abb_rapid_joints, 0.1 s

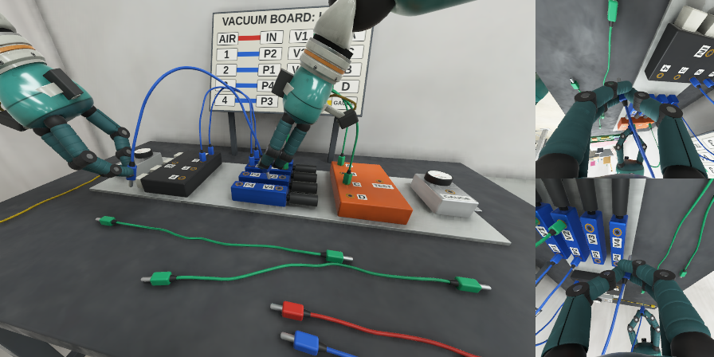R joints 90 46 -81 95 -89 54 69, 508 -4 116, 17 41 -90, -99 7 -15, 0, tips 0 -8 143, 12 -1 143, -12 14 146. L joints 99 78 -106 103 -59 43 25, 478 233 117, 13 -42 -90, 99 -2 16, 0, tips 0 8 144, 12 1 143, -12 -13 147. Torso joints 484. Base. Head 0 29. Camera 199 0 246, 88 0 -48, 0 -100 0
T_ROB_R: MoveAbsJ [89.8,45.9,-80.8,94.5,-89.1,53.8,69.0], vmax, fine, tool0;
T_ROB_R: g_MoveTo 0.0;
T_ROB_R: Set_thumb [0.0,-8.2,143.2];
T_ROB_R: Set_index [11.5,-1.2,142.7];
T_ROB_R: Set_middle [-11.5,13.5,146.5];
T_ROB_L: MoveAbsJ [99.2,77.6,-105.9,102.9,-59.3,43.4,25.3], vmax, fine, tool0;
T_ROB_L: g_MoveTo 0.0;
T_ROB_L: Set_thumb [0.0,8.2,144.0];
T_ROB_L: Set_index [11.5,1.4,142.8];
T_ROB_L: Set_middle [-11.5,-13.5,146.5];
Set_torso [483.6];
Set_base [0.0,0.0,0.0];
Set_head [0.1,28.6];

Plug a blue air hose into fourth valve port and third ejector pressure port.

T_ROB_R: MoveAbsJ [87.8,46.0,-79.1,92.8,-92.8,47.5,73.4], vmax, fine, tool0;
T_ROB_R: Set_thumb [0.0,1.8,139.2];
T_ROB_R: Set_index [11.5,-5.2,140.7];
T_ROB_R: Set_middle [-11.5,-3.5,139.5];
T_ROB_L: MoveAbsJ [94.4,76.7,-100.8,96.9,-52.6,40.8,18.0], vmax, fine, tool0;
T_ROB_L: Set_thumb [0.0,-1.8,139.0];
T_ROB_L: Set_index [11.5,5.4,140.8];
T_ROB_L: Set_middle [-11.5,3.5,139.5];
Set_base [0.2,0.1,0.0];
